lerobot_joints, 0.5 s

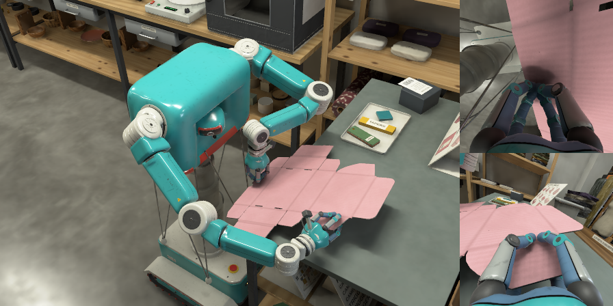R joints 54 24 -23 43 129 -68 26, 635 -105 99, 19 98 0, 87 -17 -47, 7, tips 0 -10 124, 11 0 124, 0 10 124, -10 0 124. L joints 75 20 -79 118 71 -91 -30, 274 12 -16, 1 1 -100, 78 62 1, 0, tips 0 5 121, 6 0 121, 0 -5 121, -5 0 122. Torso joints 368. Base. Camera 1015 -1046 1206, -48 59 -65, 80 59 -6
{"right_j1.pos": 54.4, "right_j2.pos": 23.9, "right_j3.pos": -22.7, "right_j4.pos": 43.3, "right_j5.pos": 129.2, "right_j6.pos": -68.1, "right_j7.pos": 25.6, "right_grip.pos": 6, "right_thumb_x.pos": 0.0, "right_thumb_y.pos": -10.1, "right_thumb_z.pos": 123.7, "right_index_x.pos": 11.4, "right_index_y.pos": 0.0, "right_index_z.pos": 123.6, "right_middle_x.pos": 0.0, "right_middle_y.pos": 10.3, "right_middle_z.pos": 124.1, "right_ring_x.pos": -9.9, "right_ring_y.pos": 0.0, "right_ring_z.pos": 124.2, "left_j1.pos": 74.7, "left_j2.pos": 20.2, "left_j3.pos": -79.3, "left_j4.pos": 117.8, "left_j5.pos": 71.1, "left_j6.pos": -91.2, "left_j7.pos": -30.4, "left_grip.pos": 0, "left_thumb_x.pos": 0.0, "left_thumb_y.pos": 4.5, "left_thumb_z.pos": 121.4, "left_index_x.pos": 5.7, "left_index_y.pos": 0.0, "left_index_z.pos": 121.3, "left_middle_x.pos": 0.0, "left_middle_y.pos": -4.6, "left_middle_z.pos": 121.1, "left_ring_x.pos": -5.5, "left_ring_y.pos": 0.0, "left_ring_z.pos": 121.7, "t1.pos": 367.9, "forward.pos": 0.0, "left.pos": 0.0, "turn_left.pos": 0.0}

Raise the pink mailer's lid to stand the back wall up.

{"right_j1.pos": 54.4, "right_j2.pos": 23.9, "right_j3.pos": -22.7, "right_j4.pos": 43.3, "right_j5.pos": 129.2, "right_j6.pos": -68.0, "right_j7.pos": 25.6, "right_grip.pos": 0, "right_thumb_x.pos": 0.0, "right_thumb_y.pos": 21.8, "right_thumb_z.pos": 96.5, "right_index_x.pos": -29.8, "right_index_y.pos": 0.0, "right_index_z.pos": 82.0, "right_middle_x.pos": 0.0, "right_middle_y.pos": -31.8, "right_middle_z.pos": 80.8, "right_ring_x.pos": 32.3, "right_ring_y.pos": 0.0, "right_ring_z.pos": 79.8, "left_j1.pos": 74.7, "left_j2.pos": 20.3, "left_j3.pos": -79.3, "left_j4.pos": 117.8, "left_j5.pos": 71.1, "left_j6.pos": -91.2, "left_j7.pos": -30.4, "left_grip.pos": 0, "left_thumb_x.pos": 0.0, "left_thumb_y.pos": -9.2, "left_thumb_z.pos": 111.6, "left_index_x.pos": -16.4, "left_index_y.pos": 0.0, "left_index_z.pos": 105.6, "left_middle_x.pos": 0.0, "left_middle_y.pos": 17.1, "left_middle_z.pos": 105.3, "left_ring_x.pos": 17.3, "left_ring_y.pos": 0.0, "left_ring_z.pos": 105.2, "t1.pos": 367.9, "forward.pos": 0.0, "left.pos": 0.0, "turn_left.pos": 0.0}
